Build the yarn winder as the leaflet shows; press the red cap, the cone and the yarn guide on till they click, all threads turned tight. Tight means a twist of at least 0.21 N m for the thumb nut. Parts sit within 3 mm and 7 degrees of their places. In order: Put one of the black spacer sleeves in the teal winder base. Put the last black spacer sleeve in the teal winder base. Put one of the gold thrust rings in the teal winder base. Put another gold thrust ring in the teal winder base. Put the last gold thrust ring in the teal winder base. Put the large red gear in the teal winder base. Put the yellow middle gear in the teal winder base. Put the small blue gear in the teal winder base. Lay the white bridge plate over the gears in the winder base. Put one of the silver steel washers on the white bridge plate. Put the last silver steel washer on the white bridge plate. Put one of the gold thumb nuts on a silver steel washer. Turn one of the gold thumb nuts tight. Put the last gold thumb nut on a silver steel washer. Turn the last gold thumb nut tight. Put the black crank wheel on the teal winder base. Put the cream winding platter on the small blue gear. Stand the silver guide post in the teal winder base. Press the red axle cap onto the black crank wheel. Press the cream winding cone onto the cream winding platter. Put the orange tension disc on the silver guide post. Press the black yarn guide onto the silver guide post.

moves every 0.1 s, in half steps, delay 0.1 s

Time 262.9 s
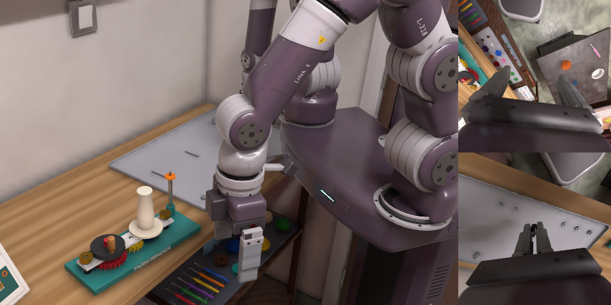C528 R521655560501600501493501400013e531531548 L507627401500600500536500407094e552517415

R425470402498456502500
R425470402496458501500
R425470402496458501500
R425470402496458501500
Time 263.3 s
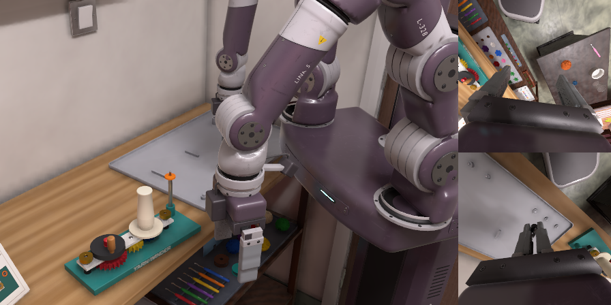C528 R505649539501600502524502403013e523525530 L507627401500600500536500407094e552517415

R425470402496456501500
R425470402496456501500
R425474402496458499500
R425478402496458499500
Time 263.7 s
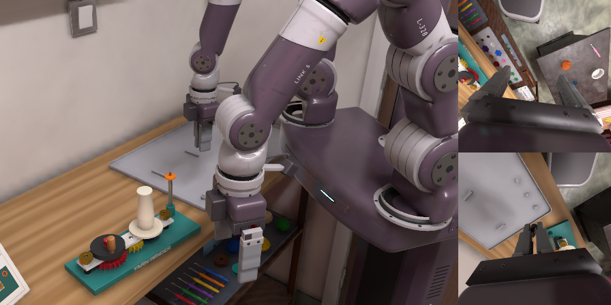C528 R489642519500600502554501416013e520523517 L507627401500600500536500407094e552517415

R429490405496460501500
R435502414496464501500
R455516440498478502500
R477524469498492502500
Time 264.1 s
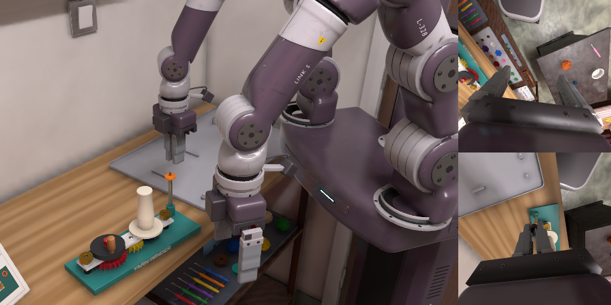C528 R474641500501600501575500434013e512525507 L507627401500600500536500407094e552517415

R492516488
hold
hold
hold
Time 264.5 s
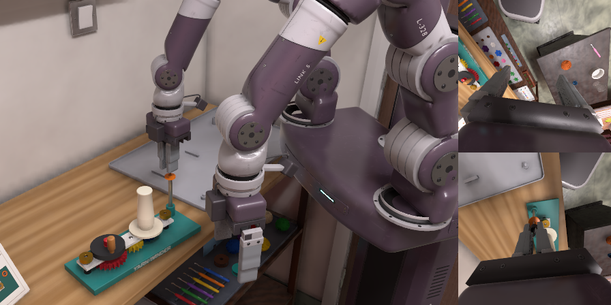C528 R472644497500600500576500435013e509528504 L507627401500600500536500407094e552517415

hold
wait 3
R504498501
hold
hold
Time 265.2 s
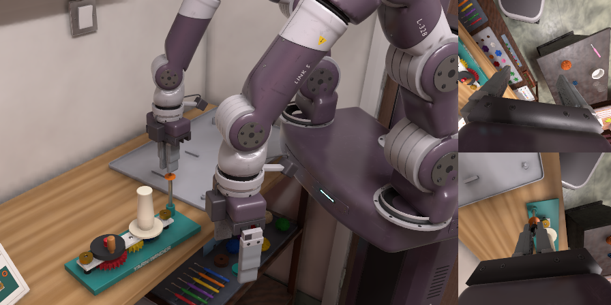C528 R472644497500600500576500435013e509528504 L507627401500600500536500407094e552517415

hold
R502500502
R502502502
R500504500
R500508500
R502510500
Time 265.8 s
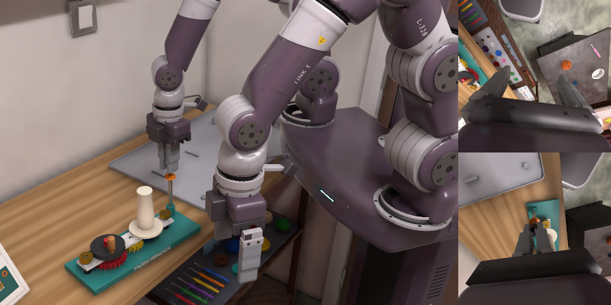C528 R472645497500600500576500435013e508529504 L507627401500600500536500407094e552517415

R504510501
R502510500
R502510500
R502506500
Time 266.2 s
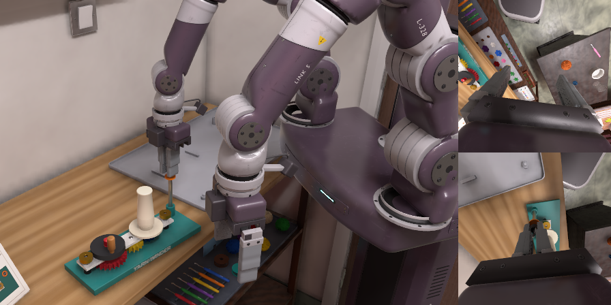C528 R472648497500600500576500435013e506530504 L507627401500600500536500407094e552517415

hold
hold
hold
R502508500
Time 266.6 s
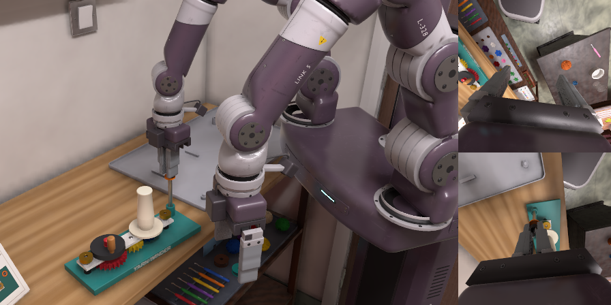C528 R472648497500600500576500435013e506530504 L508627401500600500536500407094e552517415

R504510501
R504512501
R504514503
R502514502
R504518503
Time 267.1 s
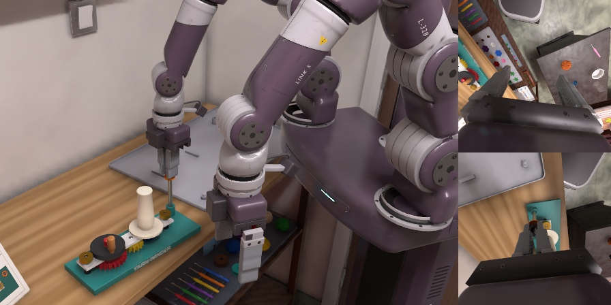C528 R472648497500600500576500435013e506531504 L508627401500600500536500407094e552517415

R504520501
R502498502
R502496502
hold
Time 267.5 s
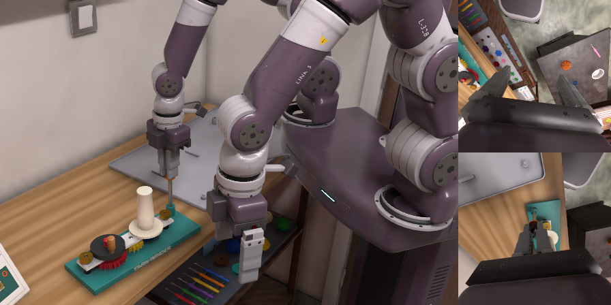C528 R472648497500600500576500435013e506531504 L508627401500600500536500407094e552517415

hold
hold
hold
R502498500500500500510
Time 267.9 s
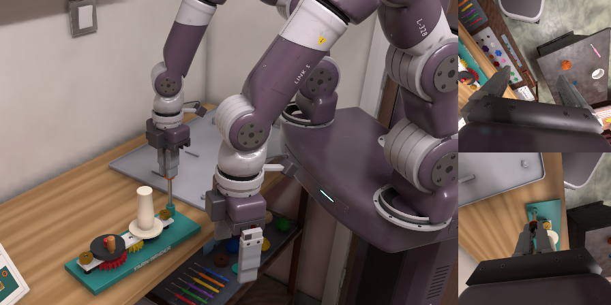C528 R472648497500600500576500435013e506531504 L507627401500600500536500407094e552517415

hold
R504498501
hold
hold
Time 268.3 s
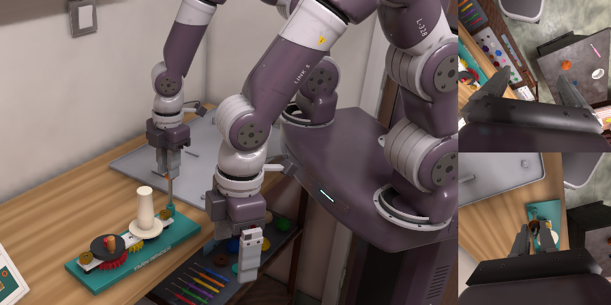C528 R472648497500600500576500435023e506531504 L507627401500600500536500407094e552517415

R502488500
R502474500500500500537
R510452502
R522430504
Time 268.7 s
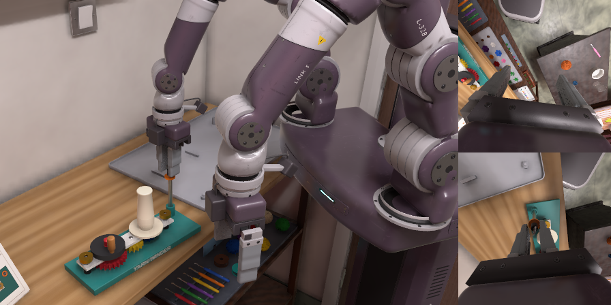C528 R472647497500600500576500435023e508529504 L507627401500600500536500407094e552517415

R535422507
R551426510
R549444510
R537466507
